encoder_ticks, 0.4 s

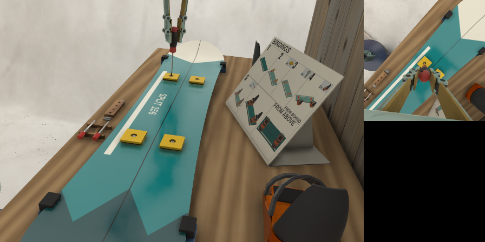R joints 51 33 90 0 57 -85, 538 -633 181, 0 0 -100, 56 -83 0, 32. Torso joints 20. Base. Camera -764 -834 483, 88 10 -46, 14 -99 7
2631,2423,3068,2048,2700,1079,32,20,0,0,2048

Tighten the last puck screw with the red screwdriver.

2632,2421,3076,2054,2692,1514,24,20,0,0,2048
